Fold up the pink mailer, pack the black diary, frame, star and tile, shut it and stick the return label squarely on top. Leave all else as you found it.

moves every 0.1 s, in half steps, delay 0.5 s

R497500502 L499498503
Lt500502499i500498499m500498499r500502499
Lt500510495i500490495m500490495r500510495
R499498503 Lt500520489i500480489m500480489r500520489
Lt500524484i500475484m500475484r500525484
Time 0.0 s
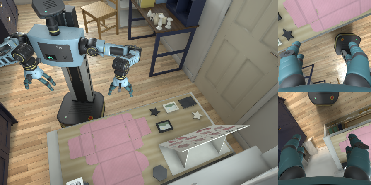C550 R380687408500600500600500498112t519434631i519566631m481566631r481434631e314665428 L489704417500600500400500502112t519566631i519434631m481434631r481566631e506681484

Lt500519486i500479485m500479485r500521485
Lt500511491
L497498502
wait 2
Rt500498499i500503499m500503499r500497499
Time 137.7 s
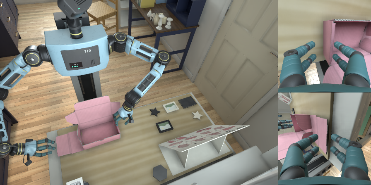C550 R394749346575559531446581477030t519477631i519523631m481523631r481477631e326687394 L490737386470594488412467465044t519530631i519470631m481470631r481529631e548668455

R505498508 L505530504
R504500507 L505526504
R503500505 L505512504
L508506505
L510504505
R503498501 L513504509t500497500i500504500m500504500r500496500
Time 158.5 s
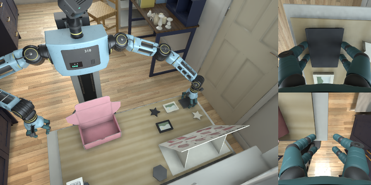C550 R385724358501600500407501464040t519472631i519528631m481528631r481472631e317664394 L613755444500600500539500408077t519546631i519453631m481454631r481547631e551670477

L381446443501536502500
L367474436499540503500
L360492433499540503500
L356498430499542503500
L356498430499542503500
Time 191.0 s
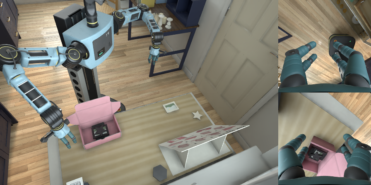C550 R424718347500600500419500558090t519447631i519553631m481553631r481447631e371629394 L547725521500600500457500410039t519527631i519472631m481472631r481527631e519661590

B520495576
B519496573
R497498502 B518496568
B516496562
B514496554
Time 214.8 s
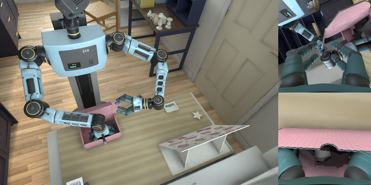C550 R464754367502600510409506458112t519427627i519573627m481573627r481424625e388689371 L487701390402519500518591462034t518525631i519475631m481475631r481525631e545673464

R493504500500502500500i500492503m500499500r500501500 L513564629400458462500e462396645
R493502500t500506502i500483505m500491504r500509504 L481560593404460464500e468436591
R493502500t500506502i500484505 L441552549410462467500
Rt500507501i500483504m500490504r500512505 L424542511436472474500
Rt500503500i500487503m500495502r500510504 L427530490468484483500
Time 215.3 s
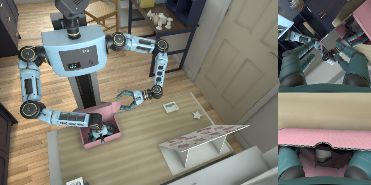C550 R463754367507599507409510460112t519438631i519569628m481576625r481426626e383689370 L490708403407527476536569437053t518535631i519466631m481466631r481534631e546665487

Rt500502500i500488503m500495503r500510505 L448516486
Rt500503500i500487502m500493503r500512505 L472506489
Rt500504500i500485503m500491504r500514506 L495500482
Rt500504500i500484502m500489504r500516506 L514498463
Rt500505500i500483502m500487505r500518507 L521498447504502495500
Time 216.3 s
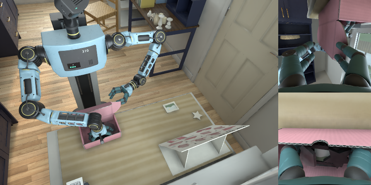C550 R462753367507600506409509461090t519450632i519557631m481569629r481427627e383689370 L479721415428516432569500427054t518535631i519465631m481465631r481535631e543659501

Ri500507498m500486503r500523506 L462494458510500486500t500496500i500505500m500505500r500495500
Rm500486503r500525506 L460494471505506492500t500490499i500516498m500516498r500481497
Rm500485503r500527506 L464496480501512497500t500482496i500528492m500528492r500468491
Rm500485504r500529507 L469500489502518499500t500486496i500522493m500523493r500475492
Ri500501499m500484504r500530506 L474500493502520499500t500488497i500516495m500520494r500480494
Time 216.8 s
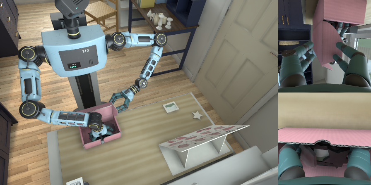C550 R463753367508599506409510460101t519441631i519558632m481566629r481429627e383689370 L480721402430531435568500426054t518535631i519465631m481465631r481532631e545662496

Ri500499500m500483504r500531506 L478500495502520499500i500510497
Ri500498501m500482505r500532506 L482500497500518500500t500495500i500508498m500512497r500490497
Ri500496501m500481505r500533506 L483500499500516500500t500497500i500507498m500511497r500492497
Ri500496501m500480505r500535506 L483500499500516500500t500497500i500507498m500510497r500492497
Ri500496501m500479505r500536506 L484498501500514500500t500498499i500507498m500510497r500490496
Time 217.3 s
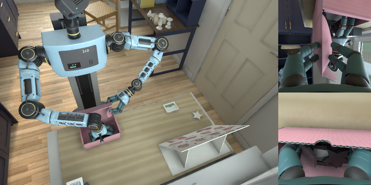C550 R463753367509599507409511461108t519440631i519564630m481564629r481431628e382689370 L473721396428537441563499423019t518519628i519484627m481481628r481514627e547665487

Ri500496501m500478505r500537506 L487498499500512500500t500497499i500508497m500511496r500489495
Ri500498501m500478505r500537506 L489500498500510500500i500509496m500512495r500487494
Ri500499500m500477505r500538505 L491500496500508500500t500497499i500510496m500513494r500486493
Rm500476505r500538505 L493500497i500510495m500512494
Rm500475505r500539505 L498500497t500499499i500505498m500505497r500494497
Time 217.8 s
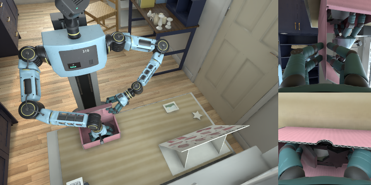C550 R463753367509599508409512461106t519440631i519562630m481565629r481434628e382689370 L470721397421538451552500415005t518512627i519491625m481489626r481508626e547666482

Rm500474505r500539505 L502500496t500501500i500499500m500499500r500501500
Rm500473505r500540504 L508498495t500503500i500497500m500497500r500503500
Rm500472505r500541504 L515500493t500505501i500496500m500496500r500505500
Rm500472505r500542504 L545500500t500516503i500484503m500485502r500518503
Rm500471505r500543504 L583500511t500523504i500473503m500474503r500530503
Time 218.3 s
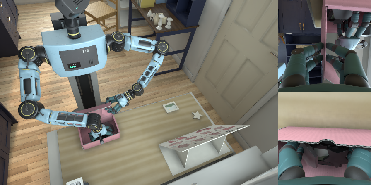C550 R463753367510599508409512461103t519440631i519560631m481565630r481436630e382689369 L469721397418538457547500411002t518510626i519492626m481490626r481508626e547666480

Rm500470505r500544504 L611498517t500521504i500470503m500471503r500533503
Rr500545504 L617498520t500514502i500480502m500481502r500518502
Rm500469504 L591498516t500507501i500494501m500494501r500505501
Rr500546503 L550500508m500502500r500497500
Rm500468504r500547502 L518500503r500497500
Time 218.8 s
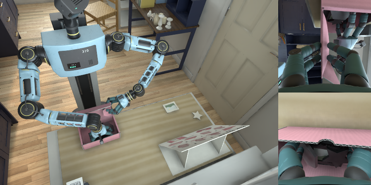C550 R463753367510599509409513461103t519440631i519559631m481564630r481436630e382689370 L472721396418538458546500411016t518516627i519484627m481482628r481515627e547666481

Rm500468504 Li500502500
Rm500467504r500548502
hold
Rm500466504
Rm500465504
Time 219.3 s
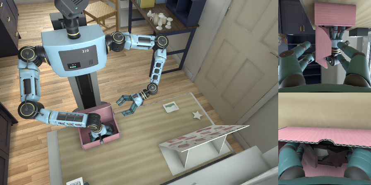C550 R463753367510599509409513461103t519440631i519559631m481563630r481436630e382689369 L492721399418538457546500411063t518538631i519459631m481459631r481541631e546662489

Rr500549502 L499498503
Rm500464504
hold
Rm500463503
hold
Rm500462503
hold
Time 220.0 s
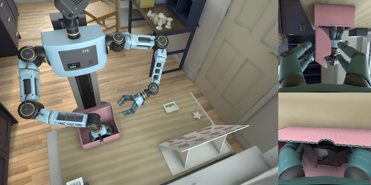C550 R463753367510599509409513461103t519440631i519559631m481563630r481436630e382689369 L493721400418538457546500411062t518538631i519461631m481460631r481540631e546662489

R495510503t500495500i500505500m500466506r500545505 L501500497498506494500t500509500i500492500m500492500r500508500
R494500502r500544505 L508502490494524480500t500521500i500480500m500480500r500520500
R493480500t500493499i500508499m500471507r500539507 L517504482488546463500t500530498i500470498m500470498r500530498e510494444
R493446500m500473506r500538506 L526506474482570442500
R493420497t500509500i500490500m500490503r500514503 L530508469480586427500
R492412495t500512500i500486501m500505498r500493498 L532508468479594419500
R482414490t500512500m500519495r500476495 L533508467477598415500
R451426479t500511500i500488500m500516495r500480495 L532508468476598413500
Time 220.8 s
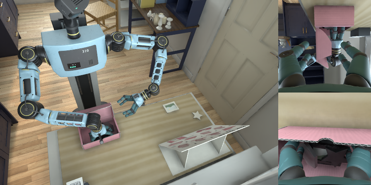C550 R462752367510599508409512461111t519436631i519564631m481561632r481437631e382689369 L494721399417542463539495408085t518552632i519450631m481450632r481550632e547663488

R419442466t500512500i500489500m500509497 L530508469474598415500
R392462460t500512500i500489500r500495498 L529510467475598416500e474460410
R379476456506504498500t500511500i500489500r500497499 L527508471477594420500
R374486455520520490500t500510500i500489500 L521506477481578434500
R371490454538540481500t500504500i500494500m500491502r500509502 L515504486485558450500
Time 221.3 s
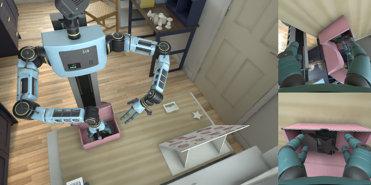C550 R461738365508599507409510461094t519445631i519555631m481555634r481447635e380683366 L500724394435576500475478406112t518570629i519430629m481430629r481570629e548660467

R369492455559564470500i500499500m500499500r500502500 L507504493492532472500
R368492461572580461500t500502500i500497500m500489500r500511500 L494502494496514486500
R368488482579588457500t500502500m500491499r500509499 L468504487
R375484513583592455500m500491499r500510499 L436508474
R395480555581592453500m500491499r500510499 L406510460
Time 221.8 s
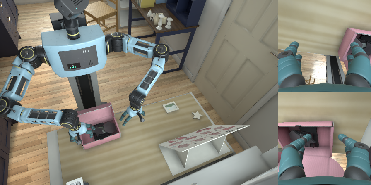C550 R438729356512598512407516467060t519463631i519539631m481564631r481436631e359679365 L509727387498600509412503453112t518570629i519430629m481430629r481570629e543652450

R417478589583590452500m500490500r500511500 L383512451
R433476611584590454500m500489500r500512500 L371514447
R447476621585590455500m500489500r500511500e453410556 L367514444e411512405
R462480623584590456500t500505499i500492499m500494500r500507500e468390561 L367516444
R484484617573584463500t500500499i500500499m500499500r500501500e485428540 L374524447
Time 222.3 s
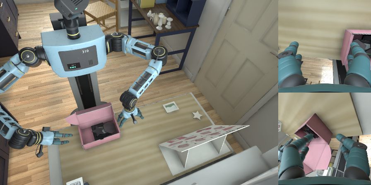C550 R412727353556572541418541540054t519465631i519535631m481551631r481450631e328676379 L503728383509599507408511462112t518570629i519430629m481430629r481570629e540652443

R527496599550558478500t500499500i500501500m500496500r500502500 L387544456
R564502575 L409572468
R577504550 L447606484
R565504532 L479618497
R540502517 L496596505
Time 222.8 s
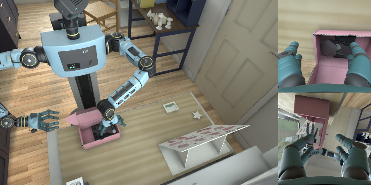C550 R401721377595524519477515596049t519467631i519532631m481539631r481463631e309654399 L476731371509599507408511462112t518570629i519430629m481430629r481570629e524654423

R521500503 L502562506
R512498478 L502530503
R517498456499500503500 Lm500504502
R525498446499500510500 Lt501500500m500507504
R535496447500500519500 Lm500509504
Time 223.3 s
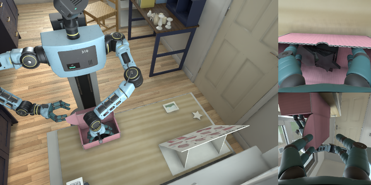C550 R412721389599516504496500600054t519465631i519535631m481535631r481464631e309655400 L461750365509599508408511462112t518570629i519430629m481430629r481570629e507665413

R545496455499500524500 Lm500511505
R552496467498500527500 Lm500512505
R558496480498500527500 Lm500513506
R560494490498500523500t500501500i500498500m500498500r500501501 Lt500500499m500515506
R554494499499498513500t500507499i500489498m500489498r500510499 Lm500516507
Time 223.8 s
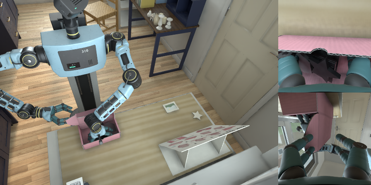C550 R416721384598517505495500600054t519465631i519535631m481535631r481465631e309658398 L461754366509599507408511462112t518570629i519430629m481423626r481570629e505669413

R545494507499492506500t500513498i500480496m500480496r500520496 Lm500517507
R534498512500484500500t500520495i500470491m500470491r500530490 Lt500501500m500514506r500499500
R526500514500480500500t500510498i500485496m500485496r500516496 Lt500498501i500507503m500512505r500492503
R520500513500480500500t500507499i500492499m500491498r500510498 Lt500492503i500516505m500518507r500484505
R516498514498482501500m500496500r500507499 Lt500487504i500523506m500525508r500476506
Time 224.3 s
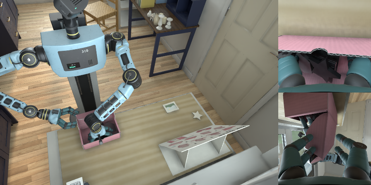C550 R426721377593535506494500600054t519465631i519535631m481535631r481468631e312664395 L461754366509599507408511462112t519570629i519430629m481424626r481570629e505669413

R513500513498482501500t500506499i500493499m500493499r500510498 Li500517504m500524508r500481505
R510500512501482502500t500507499i500491498m500491498r500511497 Lt500492503i500506501m500522508r500488503
R508500512501484502500t500508499i500490497m500490497r500512496 Lt500498502i500494499m500515507r500497502
R506500510500486500500 Lt500502500i500489497m500511505r500501500
R507500507500488500500t500505499i500490496m500490496r500514495 Lt500503499i500488497m500509504r500504499
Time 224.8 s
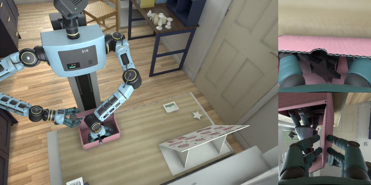C550 R433721379592537515484500599014t519482628i519512626m481513627r481487627e316669390 L461754366509599507408511462112t518569629i519435631m481424626r481568630e505669413

R509500506500490500500t500505498i500489495m500489495r500515494 Lt500504499i500490498m500508504r500505499
Ri500488495m500487495r500516493 Lt500504499i500493498m500507503r500506498
R507500503t500503498i500492496m500491496r500511495 Li500495498m500506503r500506498
R503500498t500501500i500498499m500498499r500502499 Lt500502499i500497498r500507498
R502500492t500498500i500501500m500502500r500498500 Lt500502499i500497499m500506503r500506498
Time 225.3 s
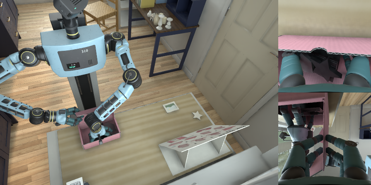C550 R434720382589537527471500596002t519490627i519508627m481509627r481490627e318671388 L461753366508599506408510462104t518563631i519443633m481427627r481560633e505668413

R498500489t500496501i500503500m500504500r500496500 Li500498499
R485500481t500492501i500507501m500508501r500493501 Lm500506503r500503499
R451502460t500478503i500524502m500525503r500476502
R420502442t500476503i500531502m500533503r500470502 Li500499500
R402500432t500480502i500529501m500527502r500474501 Lm500506503r500502499
